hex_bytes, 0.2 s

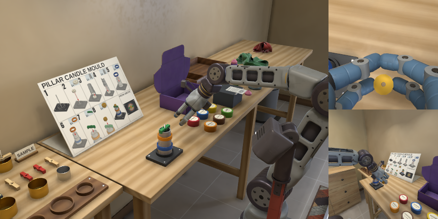R 64 589 1148, -54 81 23, 39 0 92, 0, tips 18 -8 140, 18 3 138, -18 17 145, -18 -17 146. Base. Camera 695, 0 43 90, 100 0 0

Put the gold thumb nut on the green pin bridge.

8CD5F96FE8158157E4EE280074F8448008DF8638008EA88380070A882800800800
